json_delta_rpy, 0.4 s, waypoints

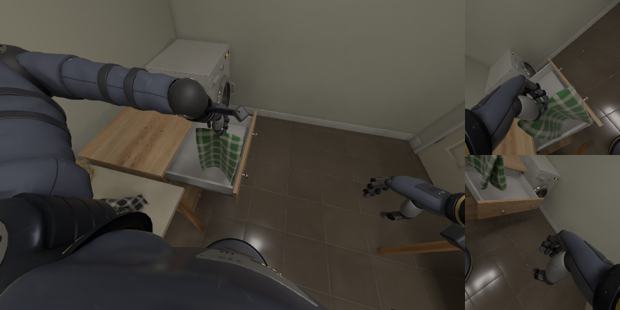R 365 -307 1053, 0 0 -100, 86 51 0, 40, tips 14 19 124, 21 74 125, 4 75 125, -12 75 122, -28 77 109. L 443 168 1092, 0 0 -100, -100 -1 0, 0, tips 17 -46 121, 23 -61 126, 4 -60 125, -13 -55 122, -28 -56 110. Base. Head 18 55. Camera 119 22 1469, 55 18 -82, 31 -95 0

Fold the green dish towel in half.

{"right": {"position": {"x": -0.1, "y": -0.1, "z": 0.0}, "thumb": {"thumb_x": 0.1, "thumb_y": -0.2, "thumb_z": 0.0}, "index": {"index_x": 0.0, "index_y": -0.5, "index_z": 0.0}, "ring": {"ring_x": 0.0, "ring_y": -0.5, "ring_z": 0.0}, "little": {"little_x": 0.1, "little_y": -0.3, "little_z": 0.0}}, "left": {"position": {"x": -0.1, "y": -0.1, "z": 0.2}, "thumb": {"thumb_x": 2.8, "thumb_y": -28.7, "thumb_z": -17.2}, "index": {"index_x": -3.3, "index_y": 21.3, "index_z": -9.6}, "middle": {"middle_x": 0.9, "middle_y": 10.6, "middle_z": -4.9}, "ring": {"ring_x": 0.6, "ring_y": 0.4, "ring_z": 0.0}, "little": {"little_x": 0.1, "little_y": 0.0, "little_z": 0.0}}, "base": {"forward": 0.3, "left": 0.0, "turn_left": 0.0}, "head": {"pan": -0.1, "tilt": 0.0}}
